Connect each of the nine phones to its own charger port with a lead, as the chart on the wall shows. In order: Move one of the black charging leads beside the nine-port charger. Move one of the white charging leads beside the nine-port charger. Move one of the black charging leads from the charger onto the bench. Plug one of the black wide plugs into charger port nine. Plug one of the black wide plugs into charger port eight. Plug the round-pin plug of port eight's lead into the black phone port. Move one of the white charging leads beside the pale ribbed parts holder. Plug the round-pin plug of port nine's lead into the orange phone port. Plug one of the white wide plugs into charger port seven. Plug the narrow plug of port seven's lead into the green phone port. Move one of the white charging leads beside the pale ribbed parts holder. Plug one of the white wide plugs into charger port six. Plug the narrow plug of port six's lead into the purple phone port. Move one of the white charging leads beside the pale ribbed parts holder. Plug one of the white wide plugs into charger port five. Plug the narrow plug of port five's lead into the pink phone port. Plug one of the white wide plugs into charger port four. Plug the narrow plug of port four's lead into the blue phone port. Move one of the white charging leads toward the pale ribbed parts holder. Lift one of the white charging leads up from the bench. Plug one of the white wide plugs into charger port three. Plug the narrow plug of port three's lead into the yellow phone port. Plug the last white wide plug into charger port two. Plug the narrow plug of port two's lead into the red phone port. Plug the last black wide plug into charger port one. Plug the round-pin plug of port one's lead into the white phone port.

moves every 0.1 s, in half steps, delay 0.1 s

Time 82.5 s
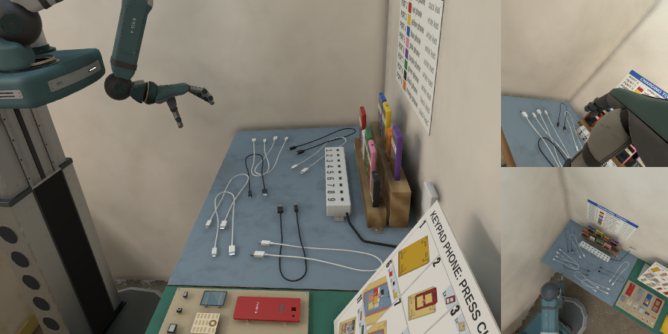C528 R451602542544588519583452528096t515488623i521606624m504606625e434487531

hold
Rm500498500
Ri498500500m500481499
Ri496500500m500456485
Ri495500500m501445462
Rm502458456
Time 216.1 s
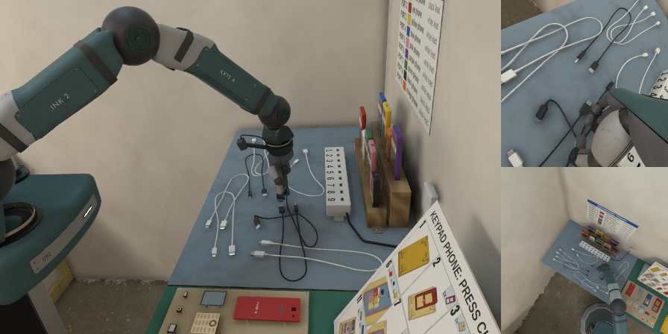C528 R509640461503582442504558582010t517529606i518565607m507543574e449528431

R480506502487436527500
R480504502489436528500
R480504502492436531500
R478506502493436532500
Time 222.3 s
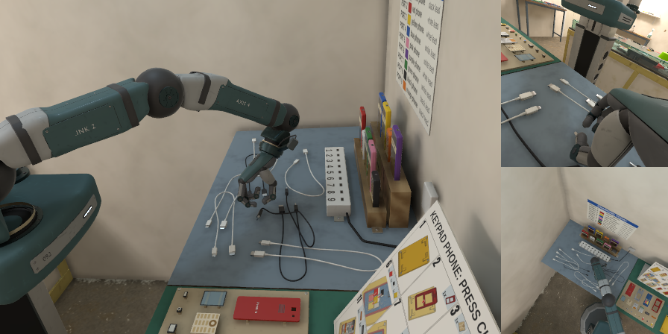C528 R496644465514592464401510488004t518533606i518561608m506544574e452556443

R509500499491552459500
R510500497493556458500
R510500497496558462500
R510498496498558462500
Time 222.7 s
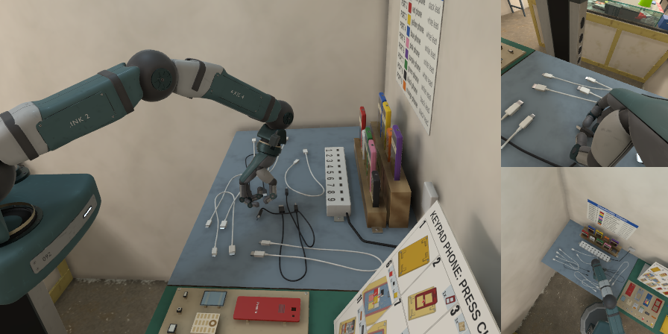C528 R497644465523584451410538521004t518533606i518561608m506544574e451546442

R510498496501560466500
R510498496503560467500
R510498496504562469500
R510498496506562470500
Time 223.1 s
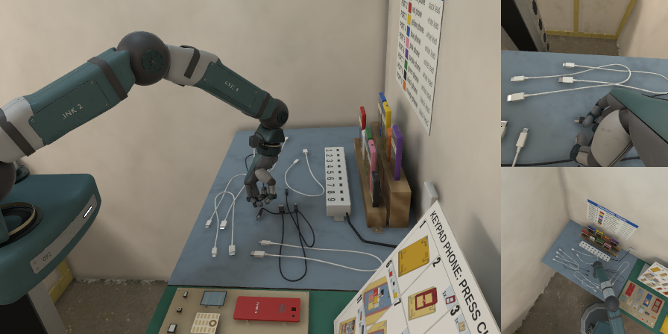C528 R499644464521578441439557554004t518533606i518561608m506544574e449538439

R510500497509562473500
R508498497511562474500
R508498497512564475500
R508498497516564476500
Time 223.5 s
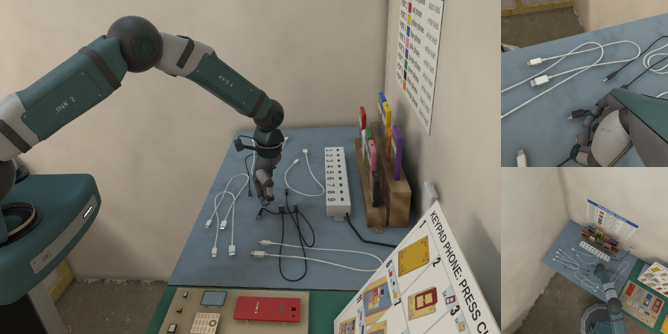C528 R501643464508578438480562576004t518533606i518561608m506544574e448530436

R508500497517564479500
R506500496519562480500
R506500496523562481500
R505498498524562484500
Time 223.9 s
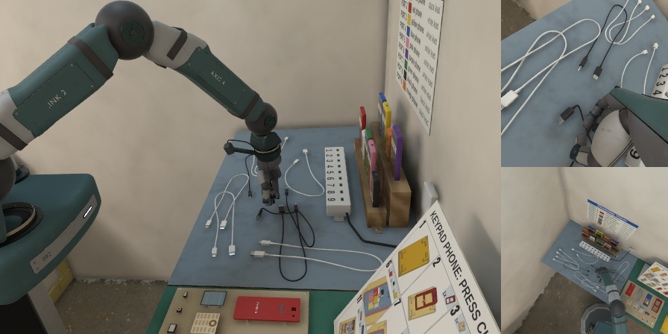C528 R502644464494585448526552581004t518533606i518561608m506544574e446524432

R505498498526562485500
R505500498528560485500
R504500495531560487500
R504500495533560488500
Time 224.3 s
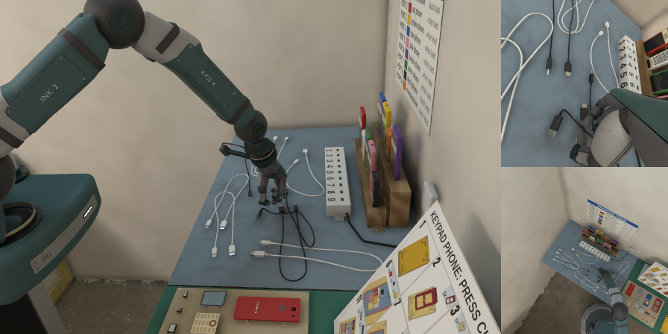C528 R502644464485594469565533568004t518533606i518561608m506544574e444518428

R506500496537558489500
R505502498539556490500
R505502498541556491500
R503502497542552493500
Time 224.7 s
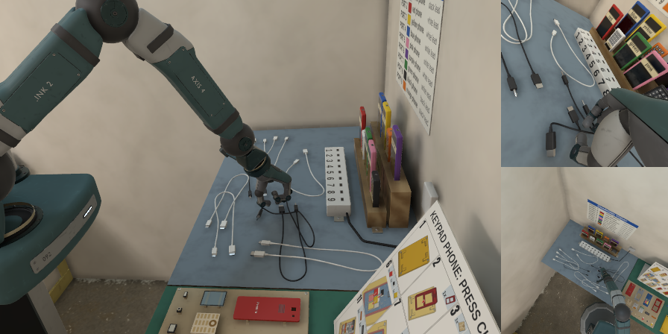C528 R504644464486599500590513541004t518533606i518561608m506544574e444515425

R504502495540548493500
R503502497535538495500
R503502499528528496500
R503500499516516498500
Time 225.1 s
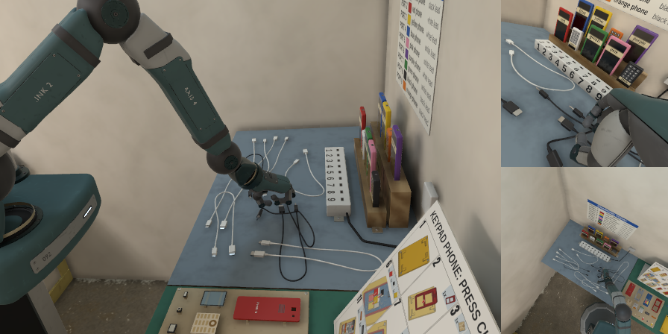C528 R505644465496595530599501510004t518533606i518561608m506544574e445516424

hold
R500500500
hold
R501502503t499495501i499505500
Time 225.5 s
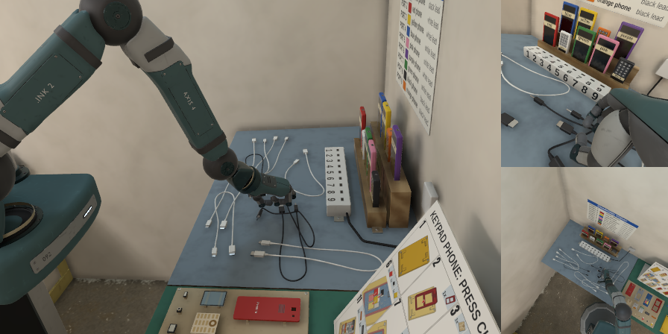C528 R505644465499593537600500503004t518533606i518561608m506544574e445517424

R506508518498494499500
R509516536496490500500
R513522547494486500500t500499500
R513520547494488500500t500500499
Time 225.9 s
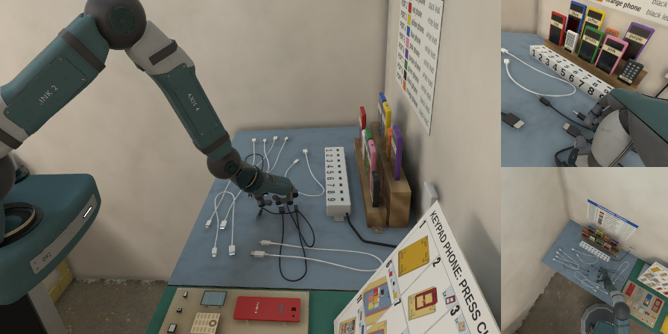C528 R506646469498593536600500507011t517528607i517566608m506544574e446519426

R509520536496490498500
R507520525498494499500
R505522513498496499500
R502522505
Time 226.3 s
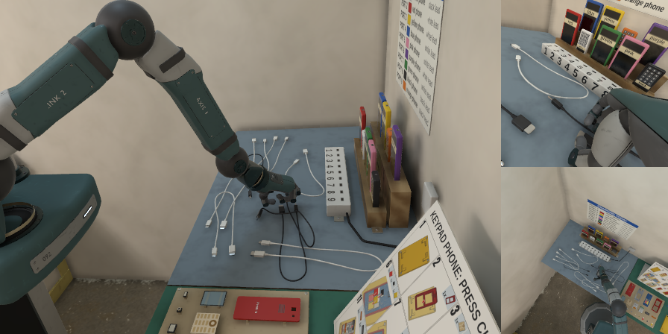C528 R509651477496595532599500514011t517528606i517566608m506544574e447524430

R500518496500500500500
R499512487500502500500
R499506480500504500500
R499504476500504500500
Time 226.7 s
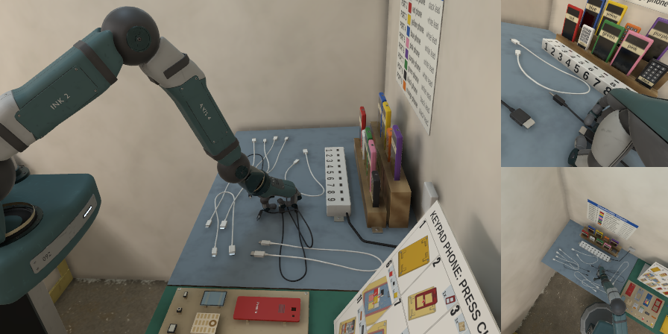C528 R509654476496595532599500514011t517528606i517566607m506544574e449527431

R499504476500504500500
R499504476500504500500
R500504485
R499504491
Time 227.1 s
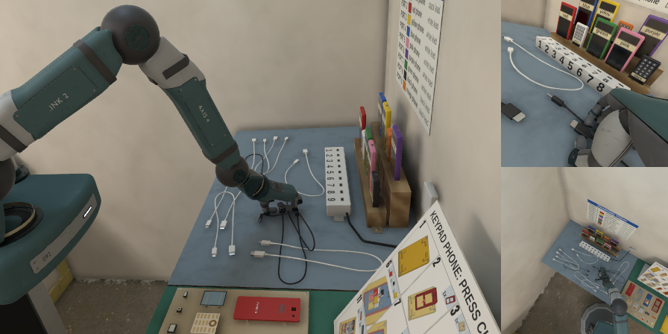C528 R509654471497595532599499511011t517528606i517565607m506544574e449526429

hold
hold
Ri500501501
hold
Rt500505500i500496501
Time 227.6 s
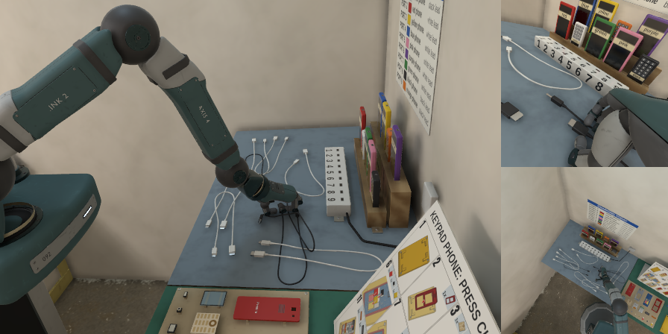C528 R509654471497595532599499511011t517528606i518565607m506544574e450526429

hold
Ri500496500
Ri500495500
hold
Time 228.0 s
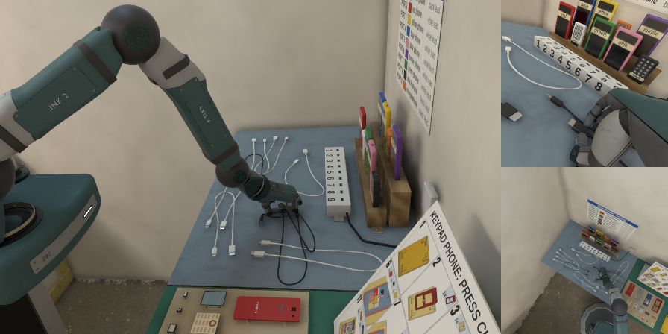C528 R509654471497595532599499511005t517533606i518562608m506544574e450526429

R497504501t500502500i500498500
Rt501501499i501497499
Rt501504497i501494497m500500497
R497502501t501507496i501491496
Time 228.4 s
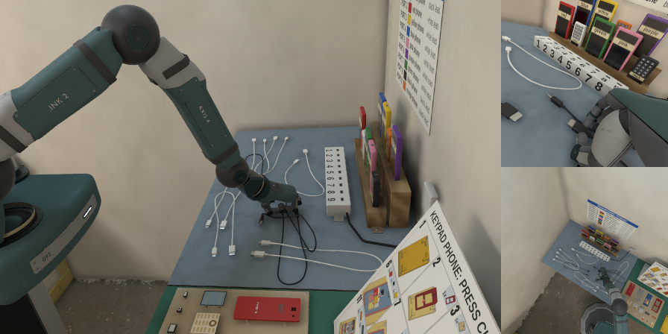C528 R509654471497595532599499511003t517533606i518560607m506544574e450526429

R497496501i501492497m500500497
R498486499t501508497m500500497
R498478499i502492496m500500497
R501472498m500500497
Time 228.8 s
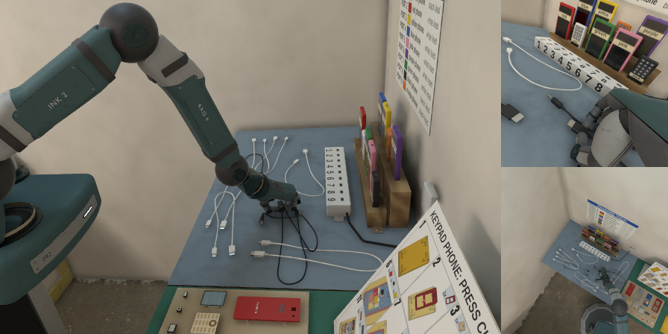C528 R509653471497595532599499511003t518533606i518559608m506544570e449525429

R501464498m500500497
R501458498
R500470500m500500497
R500488500
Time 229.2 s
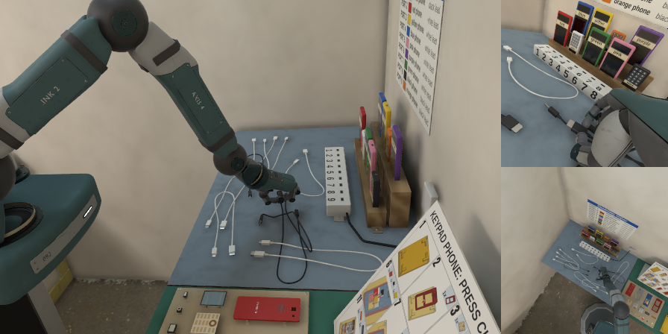C528 R509645471497595532599499511003t518533606i519559608m506544567e446520427

Rm500500497
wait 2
Rm500501499
R500498500t501510495i501490495
R504486500497494497500t502516491i502485491m500501500
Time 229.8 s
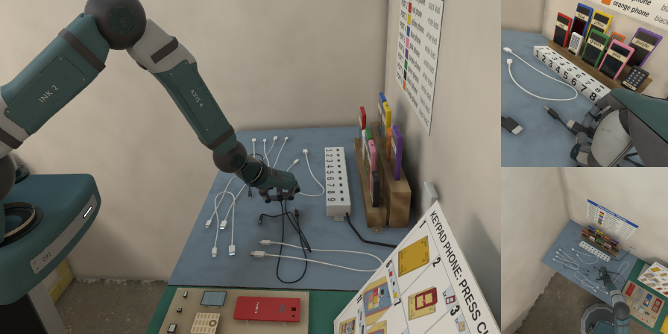C528 R509645471497595532599499511003t518533606i519559608m506544563e446519427

R512474498493488491500t502518489i503483489
R519476495487482484500t502519489i503482489
R524484495484478481500
R528490494483476478500
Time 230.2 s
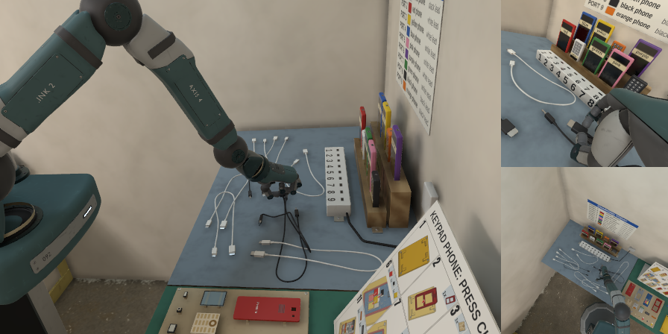C528 R511641470501596527598494519003t518533606i518559608m506545563e445517426

R528490496481474477500
R526490495481474477500
R525490497482476475500
R525490497482476475500
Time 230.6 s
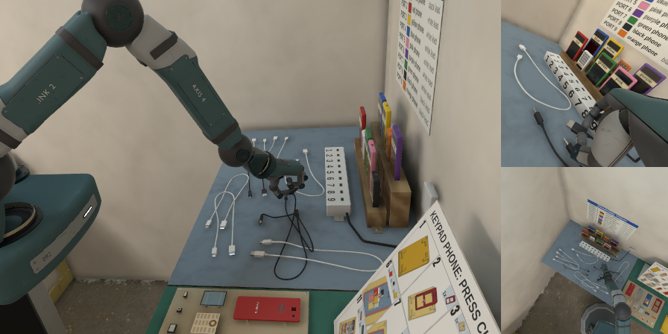C528 R517639469512598515591483537003t518533607i519559608m506545563e445518425

R525490497479476476500
R523490497479478476500
R523490497479478476500
R522490498478478476500
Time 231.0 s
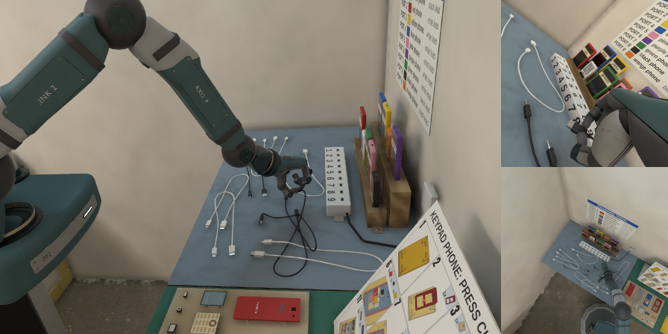C528 R523637468527596505580475555003t518533607i519559608m506545563e446519425

R520490498478478476500
R518490499478480476500
R518490499478480476500
R520492499478480476500
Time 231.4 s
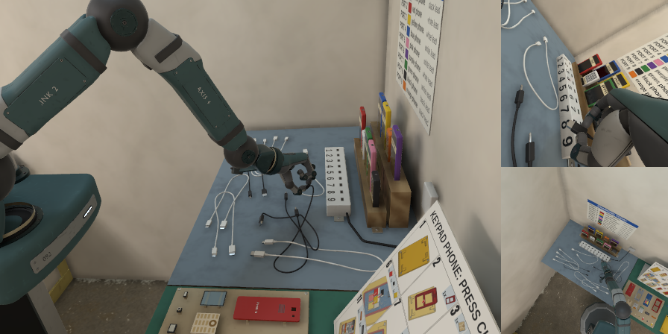C528 R527635467541591496567472569003t518533607i519559608m506545563e447519425

R520492499478482476500
R518492499478482476500
R518492499476482475500
R518492499476482475500
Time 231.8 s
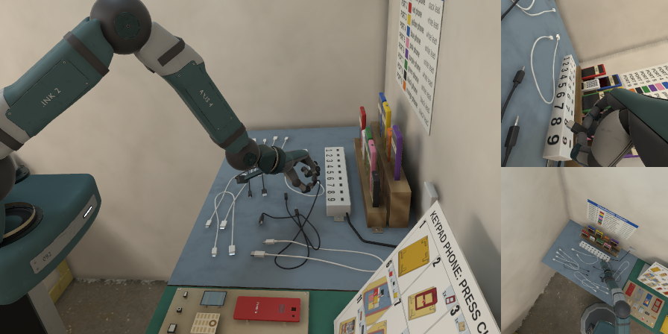C528 R532633467559580489550475583003t518533607i519559608m506545563e448521425

R516494498476484475500
R515494500476484475500
R515494500476484475500
R515496500474486474500
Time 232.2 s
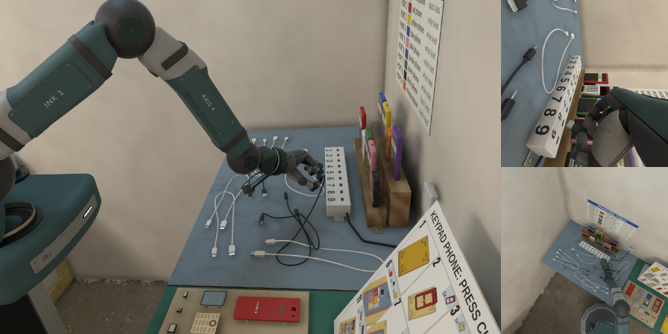C528 R536631467574565484536482592003t518533607i519559608m506545563e449523426

R516496498474486474500
R516496498474486474500
R518498499476488475500
R525508497479492478500
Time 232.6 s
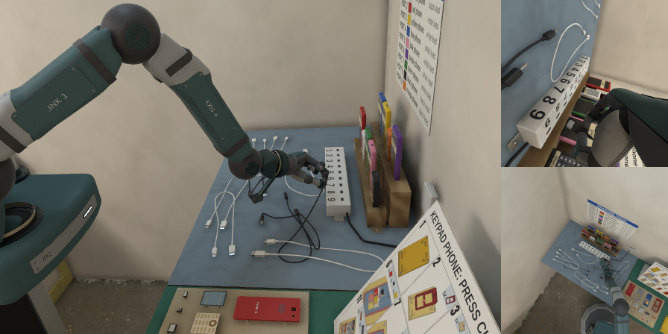C528 R540629467586547482524495597003t518533607i519559608m506545563e451526427

R535514495483496482500
R537520494491500490500
R531522493
R519526497
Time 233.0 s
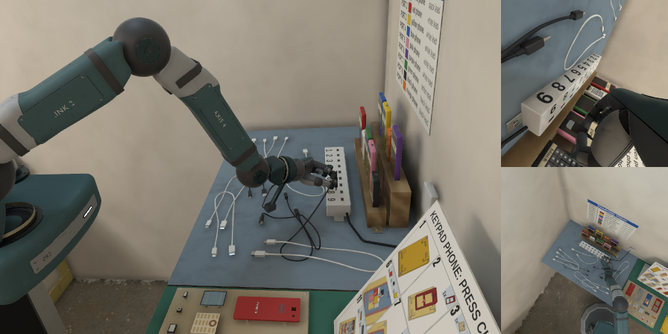C528 R547631466592534480520504598003t518533607i519559608m506545563e454532427

R509526499
R504516500500500500500
hold
hold
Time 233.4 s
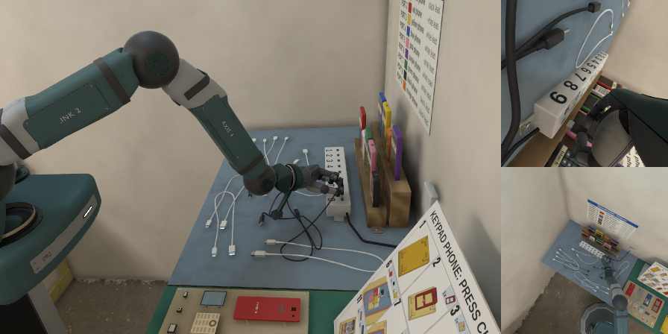C528 R549636465592533479521504598003t518533607i519559608m506545563e456538428

hold
R497504501499498497500
R497508501495498496500
R497510501497498497500
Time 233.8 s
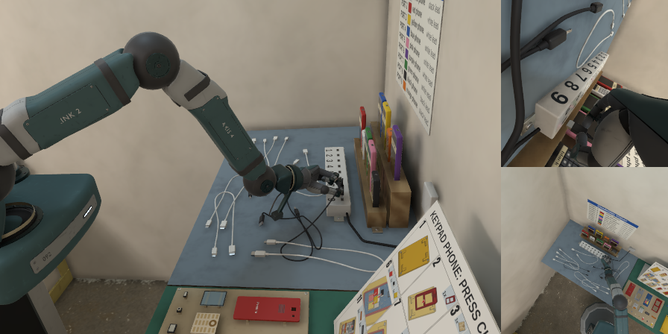C528 R549636465592532480520504598003t518533607i519559608m506545563e456538428

R500510500
R500510500
R501508498
R500506500
